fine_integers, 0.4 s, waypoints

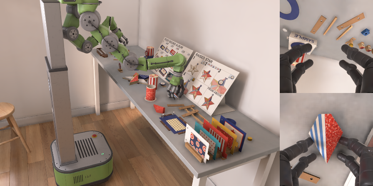R 593 -381 16, 0 0 -100, 97 24 0, 46, tips 18 -31 146, 18 31 147, -18 30 146, -18 -29 146. L 495 381 185, 52 23 -82, -45 89 -4, 56, tips 18 36 147, 18 -36 147, -18 -35 147, -18 36 147. Base. Camera -256 -1632 763, 38 81 -44, 91 -41 4
59338,-38101,1645,-19397,-24708,-75,4578,1846,-3110,14636,1842,3068,14666,-1842,2952,14635,-1842,-2901,14635,49503,38142,18458,-6029,24711,1337,5617,1824,3631,14691,1842,-3585,14668,-1842,-3538,14693,-1842,3576,14702,0,0,0

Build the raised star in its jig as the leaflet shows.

59336,-38104,1668,-19396,-24707,-74,4837,1846,-3268,14621,1842,3225,14646,-1842,2320,14631,-1842,-2370,14633,49525,38138,18448,-6031,24711,1331,5644,1824,3627,14694,1842,-3574,14674,-1842,-3484,14686,-1842,3590,14699,7,-4,0
